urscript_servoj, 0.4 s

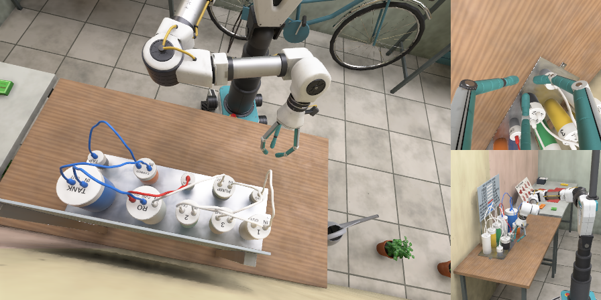R joints 78 34 -86 125 63 -100 108, 534 -64 177, 28 -10 -96, 90 -31 29, 30, tips 0 -21 200, 18 11 200, -19 11 200. Torso joints 368. Base. Camera 808 -358 909, -36 17 -92, 13 98 13
servoj([1.3673, 0.5849, -1.4938, 2.1792, 1.0965, -1.7367, 1.8818])
rq_move(212)
set_thumb([0.000, -0.021, 0.200])
set_index([0.018, 0.011, 0.200])
set_middle([-0.019, 0.011, 0.200])
set_torso([0.368])
set_base([0.000, 0.000, 0.0000])

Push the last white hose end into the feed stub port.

servoj([1.4515, 0.5642, -1.5073, 2.3372, 1.2404, -1.7787, 2.0670])
set_middle([-0.019, 0.011, 0.199])
